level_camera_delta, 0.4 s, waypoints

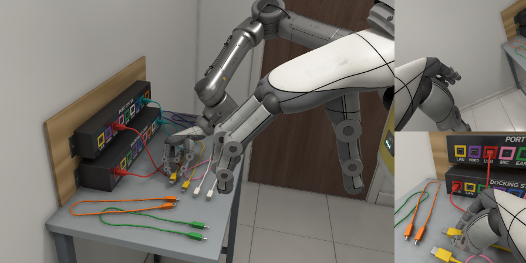R -45 554 818, -12 82 -56, -98 0 21, 3, tips 16 37 134, 17 64 135, 7 47 73, -11 44 64. L 98 189 286, 0 100 0, 100 0 -8, 104, tips 9 10 133, 25 -112 135, 6 -113 135, -11 -113 131. Base. Camera 585, 2 46 89, 100 -4 0

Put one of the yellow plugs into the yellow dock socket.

R502496502500500500497t501511497i501490497m500501495r500501497 L499500500500500500500 B500500500
